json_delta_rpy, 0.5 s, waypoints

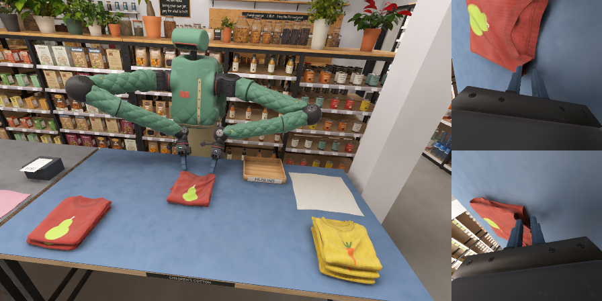R 540 43 37, 58 22 -78, -80 1 -60, 17. L 548 198 39, 57 -14 -81, -82 0 -57, 20. Base. Camera 1505 324 711, -87 -5 -49, -9 100 5

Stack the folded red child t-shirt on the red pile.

{"right": {"position": {"x": -5.0, "y": 0.2, "z": 60.3}, "rotation": {"roll": 0.4, "pitch": 20.4, "yaw": 0.0}}, "left": {"position": {"x": -6.0, "y": -0.7, "z": 60.9}, "rotation": {"roll": 0.1, "pitch": 19.2, "yaw": 0.0}}, "base": {"forward": -0.1, "left": 0.0, "turn_left": 0.0}}
